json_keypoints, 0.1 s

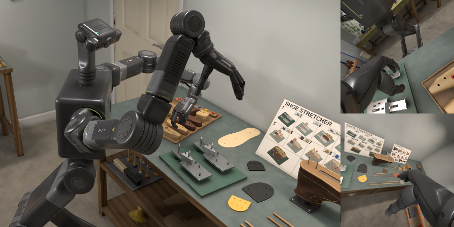R 423 -305 578, 0 0 -100, 100 0 0, 96, tips 15 -12 123, 21 106 124, 4 106 125, -13 107 122, -28 104 102. L 386 267 147, -1 0 -100, 77 64 -1, 45, tips 15 -17 125, 24 -77 126, 6 -77 125, -10 -40 66, -21 -39 59. Base. Camera 212 -1266 1022, 7 88 -47, 100 -5 6
{"right": {"points": [423.0, -305.2, 698.1, 364.6, -305.3, 578.3, 480.6, -305.2, 578.0], "thumb": [15.0, -12.0, 123.1], "index": [21.1, 105.6, 124.2], "middle": [4.0, 106.3, 125.3], "ring": [-12.5, 106.7, 121.6], "little": [-28.1, 104.4, 102.2]}, "left": {"points": [386.6, 267.1, 266.6, 410.9, 287.8, 146.4, 360.8, 246.0, 146.8], "thumb": [14.5, -16.8, 124.5], "index": [23.5, -76.9, 125.8], "middle": [5.8, -77.1, 125.1], "ring": [-10.0, -40.3, 65.8], "little": [-21.0, -39.1, 59.1]}, "base": [0.0, 0.0, 0.000]}

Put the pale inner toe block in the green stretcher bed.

{"right": {"points": [422.7, -305.2, 698.4, 364.5, -305.5, 578.5, 480.5, -305.4, 578.4]}, "left": {"points": [374.8, 332.4, 251.6, 398.5, 355.0, 131.7, 351.1, 310.4, 131.5], "thumb": [14.6, -16.9, 124.6], "index": [23.5, -77.0, 125.7], "ring": [-10.0, -40.2, 65.8], "little": [-21.5, -39.5, 58.9]}, "base": [0.0, -0.1, 0.000]}
